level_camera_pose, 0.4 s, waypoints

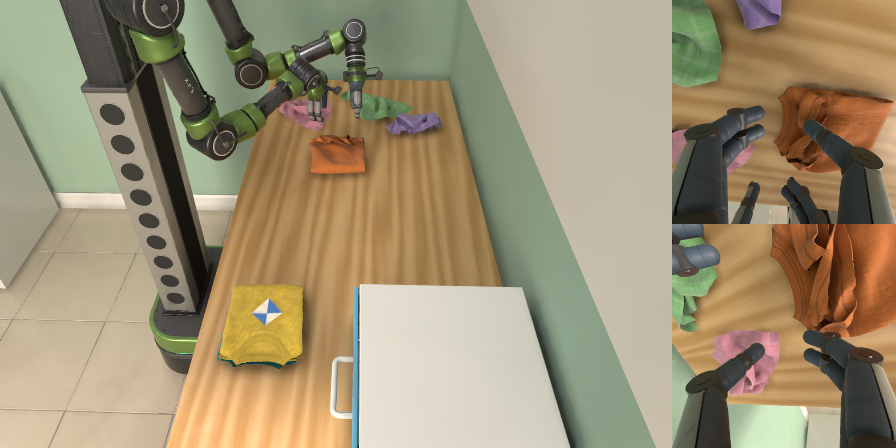R -60 875 1515, 9 96 28, -30 29 -91, 42, tips 0 -30 146, 12 29 146, -12 29 146. L 58 867 1513, 3 100 0, 2 0 -100, 42, tips 0 30 145, 12 -29 146, -12 -29 147. Base. Camera 1765, -1 67 74, 100 1 0
R485719629509596528470529409042t500500500i500500500m500500500 L515717628503600500502500400042t500500500i500500500m500500500 B500500500

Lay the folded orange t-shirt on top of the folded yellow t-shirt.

R483714606509599510470512406043t500501500 L514714610505600500504499400042i500499500
